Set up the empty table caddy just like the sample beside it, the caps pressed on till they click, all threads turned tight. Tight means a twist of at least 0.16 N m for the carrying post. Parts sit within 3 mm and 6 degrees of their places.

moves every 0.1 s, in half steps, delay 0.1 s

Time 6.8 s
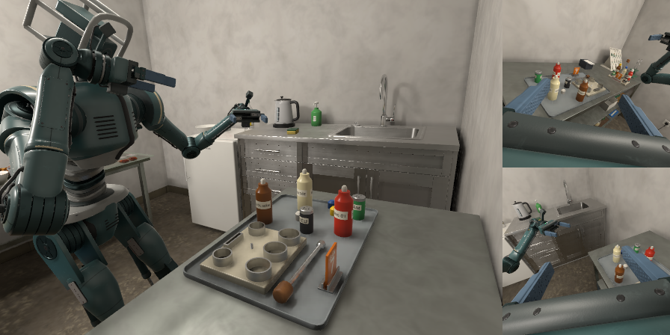C516 R448496437573529562566493425110e406546367 L501531523520507402402492480110e426566585

hold
B504500495
B514502481
B528503463
B540503447
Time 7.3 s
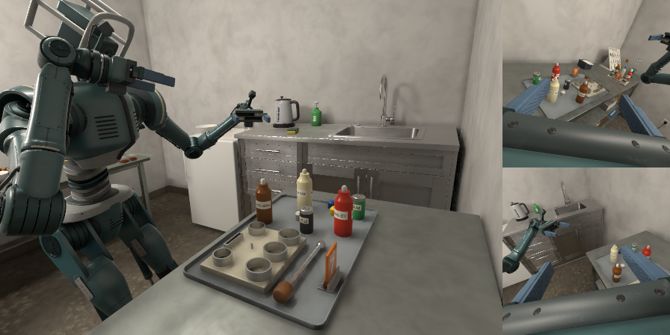C516 R449495434575529559563493423110e405546366 L505530519516507402402492483110e431566583

B548503437
B550503435
B546503440
B537503451
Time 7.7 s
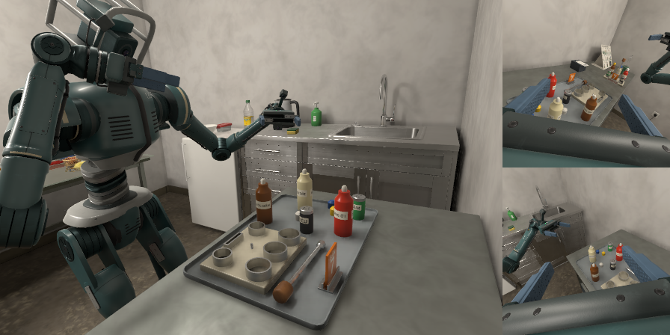C516 R459496415585529545549493413110e403546357 L529531489498507400400492501110e465566567

B524502467
B510501486
hold
hold
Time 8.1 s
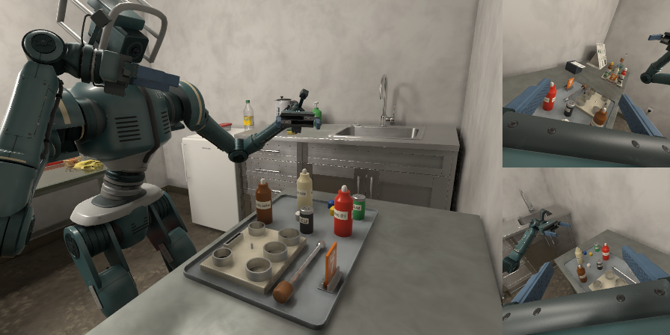C516 R462496406588529538542493409110e401546352 L538531473490508401401491509110e484566554

hold
hold
hold
hold
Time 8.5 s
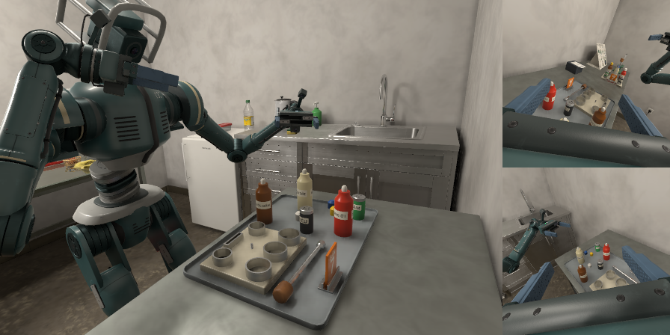C516 R462496407588529538542493409110e401546352 L537531474490507401401492509110e483566555

R495506493 L500504488502496500466
R488516482 L499510474506492503500
R478530465 L499522447512486504500
R468540449 L499530427515480506500
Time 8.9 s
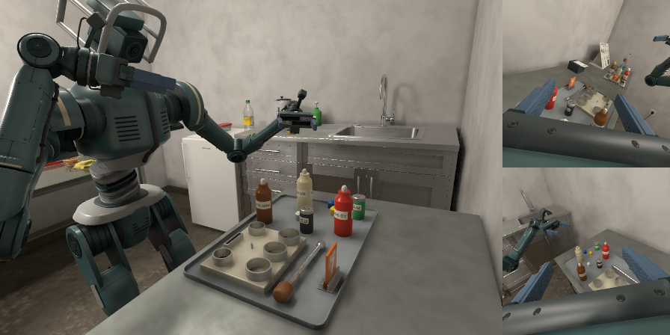C516 R459499403588529538542493409110e395551353 L537533469496512401401490503086e483566555

R462550436e425572533 L500536411519476507500
R457556432e429576547 L501540403521472509500
R457560430e436572556 L499542401521470509500e530492472
R457560428e444564559 L499542401521470507500e533500452
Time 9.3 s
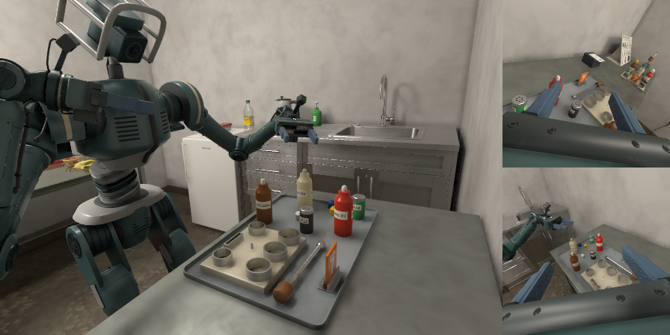C516 R452508391588529538542493409110e383562359 L537540452511524404402486486076e486564554

R457560430e454554557 L499540401521470507500e535510430
R458556434e465542552 L499540401521470507500e532518409
R465546445 L499540401521470509500
R475534458 L499540401521470509500
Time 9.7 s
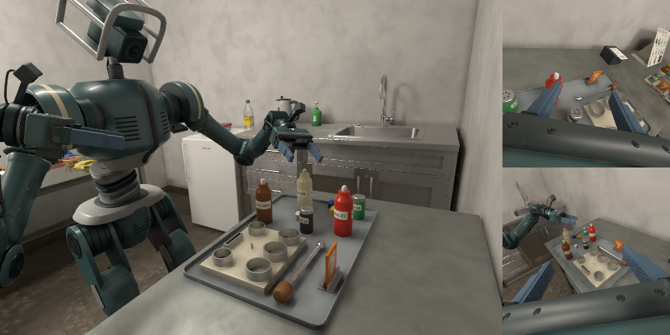C516 R443520377588528538542493409110e373574371 L537549431528539413408485463076e493566540

R487520476 L499542403521470509500
R495508489 L498542405521470507500
R498502498 L496540405523470507500
L495540402523472509500e502478379
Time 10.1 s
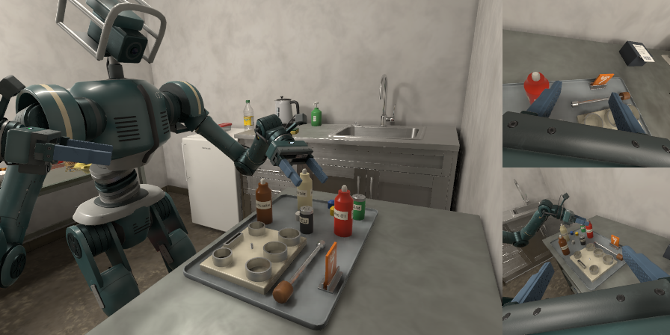C516 R440524373588529538542493410110e370577375 L536559408544556430421488440076e496568508

L494540404521472509500e512456393
L494542406521472507500e519434400
L494540408521472507500e514422397
L495538413521474509500e498420393
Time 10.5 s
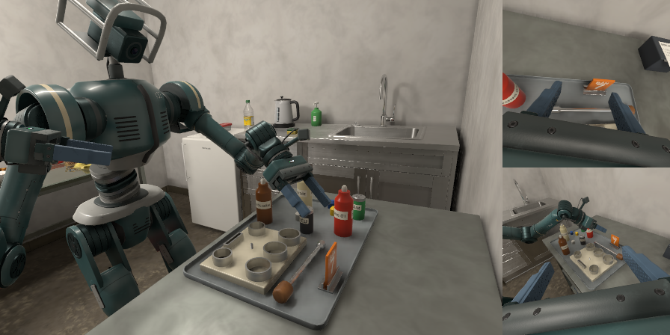C516 R440524373588529538542493409110e370577375 L535566390553566447433493426076e498560491

L495532429517478506500e488428406
L497522449511482506500e483444429
R500500500 L498512471508490503500e489460458
L500506486504496503500e496476481
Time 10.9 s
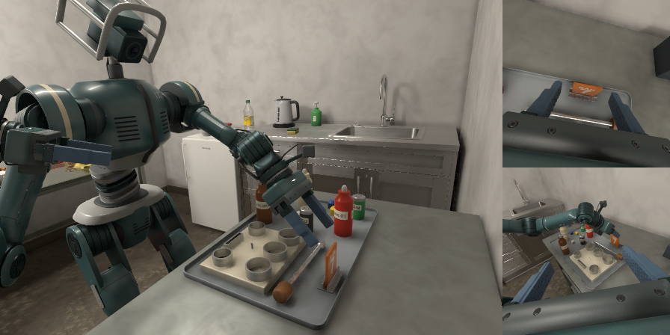C516 R440524373588529538542493409110e370577375 L534572376557574464446500416076e495543470

hold
L500502500
hold
hold
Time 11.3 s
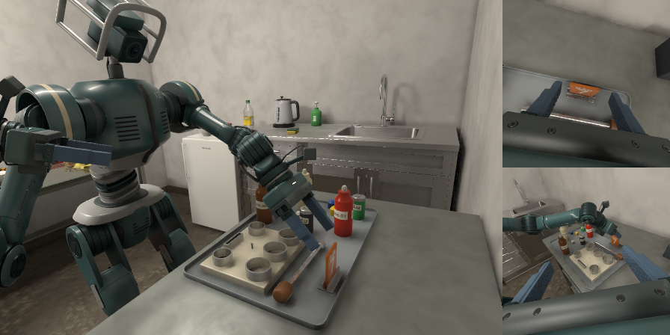C516 R440524373588529538542493409110e370577375 L534572376557574464446500416076e495542469

L504508499
L509518495e502494498
L513532492e501490496
L520542488e497488492
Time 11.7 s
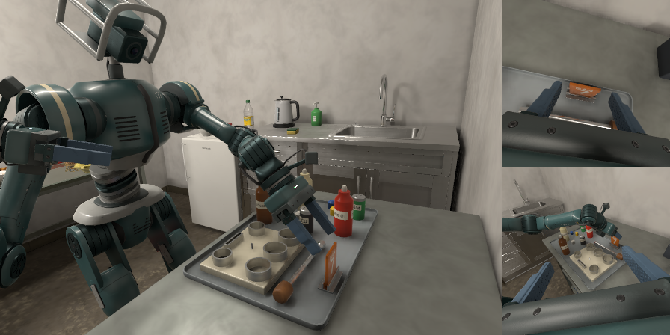C516 R440524373588529538542493409110e370577375 L536576375557574464446500416076e495541469

L522548489e494490487
L522546489e490490485
L515536490e490490485
L509524493e493494489
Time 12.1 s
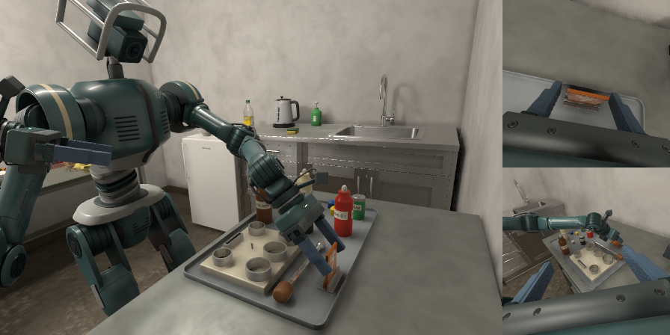C516 R440524373588529538542493409110e370576375 L540585373557574464446500416076e493539466

L504510497e497498496
Le500498498
hold
hold
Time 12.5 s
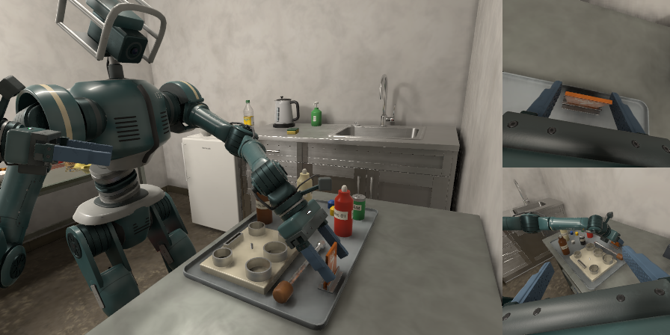C516 R440524373588529538542493409110e370577375 L541586372556574464446500416076e493539465

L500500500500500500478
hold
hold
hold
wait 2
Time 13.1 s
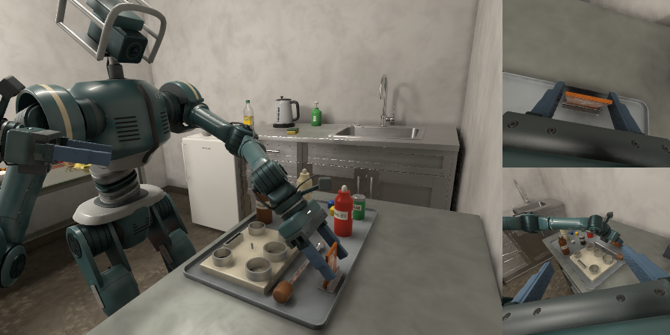C516 R440524373588529538542493409110e370577375 L541586372556574464446500416060e493539465

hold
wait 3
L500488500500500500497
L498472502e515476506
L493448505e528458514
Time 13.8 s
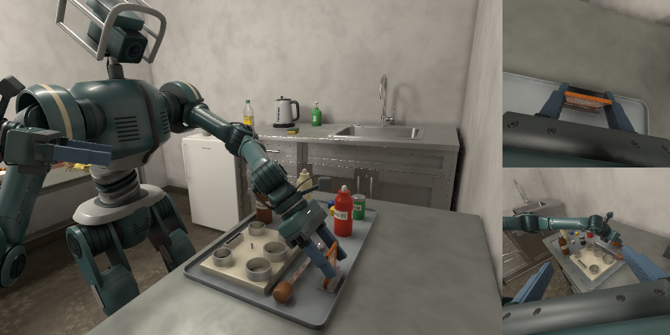C516 R440524373588529538542493409110e370577375 L541586372556574464446500416056e493538465

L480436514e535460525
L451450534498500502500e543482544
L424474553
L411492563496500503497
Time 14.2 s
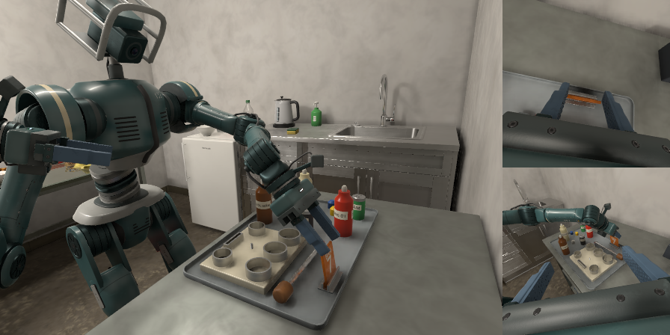C516 R440524373588529538542493409110e370577375 L536575375556574463446499416053e501532471

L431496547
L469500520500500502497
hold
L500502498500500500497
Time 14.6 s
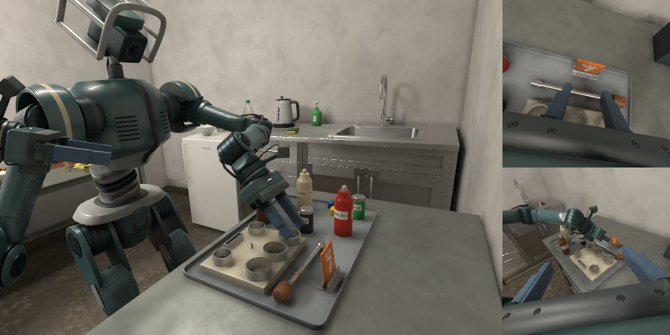C516 R440524373588529538542493409110e370577375 L523573385555574462446497416047e506534479

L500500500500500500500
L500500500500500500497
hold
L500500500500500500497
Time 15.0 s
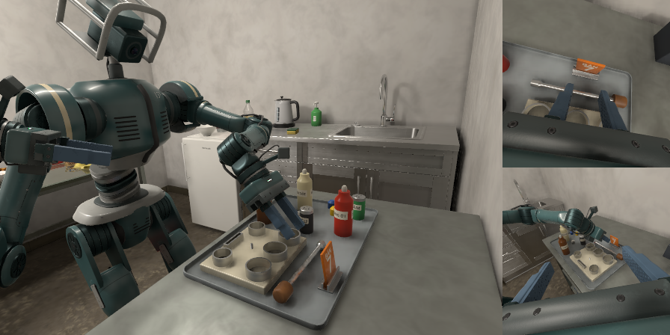C516 R440524373588529538542493409110e370577375 L523573385555574462446497416041e506534479

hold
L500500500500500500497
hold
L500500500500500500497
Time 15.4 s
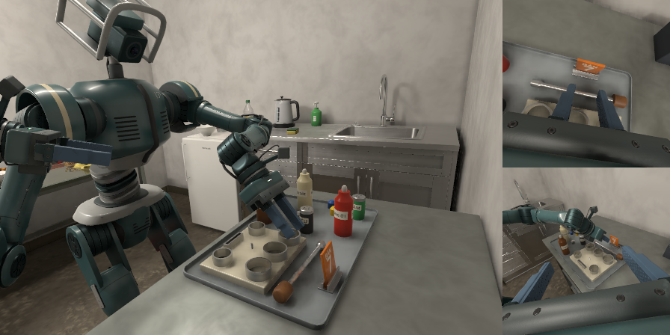C516 R440524373588529538542493409110e370577375 L523573385555574462446497416035e506534479

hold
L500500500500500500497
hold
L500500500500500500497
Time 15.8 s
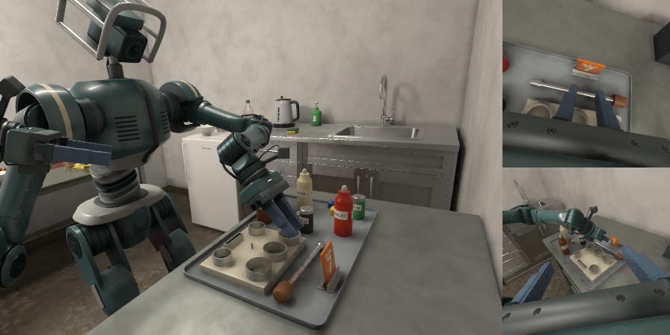C516 R440524373588529538542493409110e370577375 L523573385555574462446497416029e506534479

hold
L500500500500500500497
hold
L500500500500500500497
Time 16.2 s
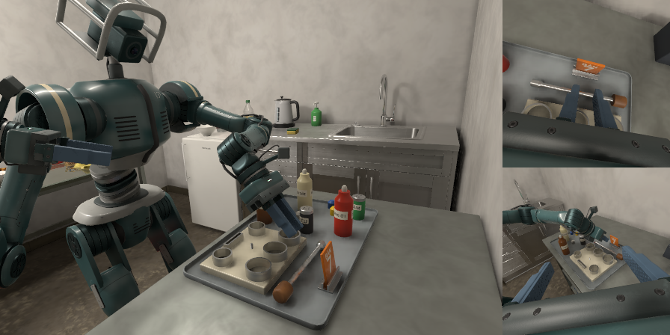C516 R440524373588529538542493409110e370577375 L523573385555574462446497416023e506534479

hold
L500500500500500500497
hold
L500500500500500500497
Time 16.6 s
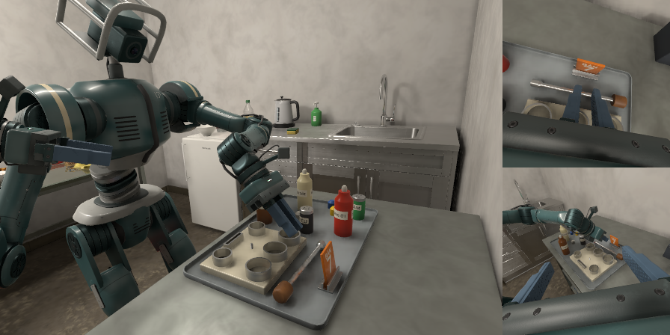C516 R440524373588529538542493409110e370577375 L523573385555574462446497416017e506534479

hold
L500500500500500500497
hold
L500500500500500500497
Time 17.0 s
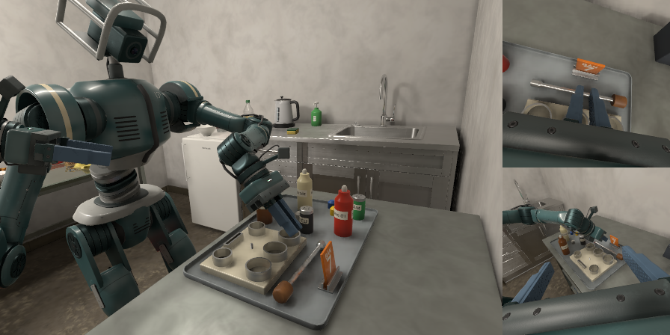C516 R440524373588529538542493409110e370577375 L523573385555574462446497416011e506534479

hold
L500500500500500500540
L504500497500500498540
L511500493499500496540
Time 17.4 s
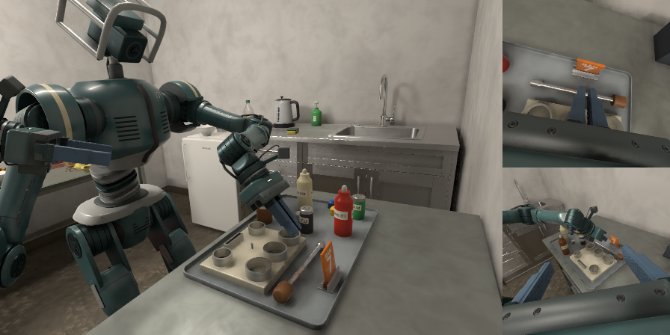C516 R440524373588529538542493409110e370577375 L523573384555574462446497416010e506534479

L522500485499500494540
L533502476497500490540
L538500473497500490540
L533500476497500490535e492488481
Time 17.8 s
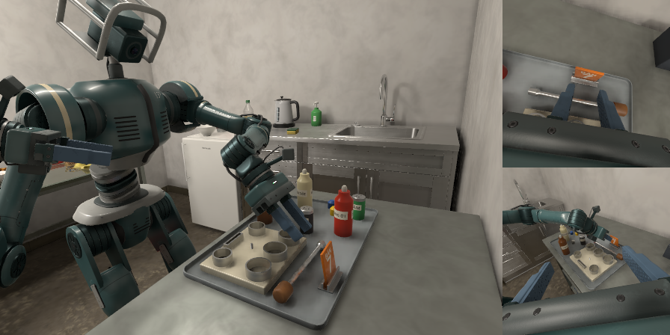C516 R440524373588529538542493409110e370577375 L527573381559571461446498416041e504534477

L524500483499500492500e496482485
L513500490e497484490
Le500490498
hold
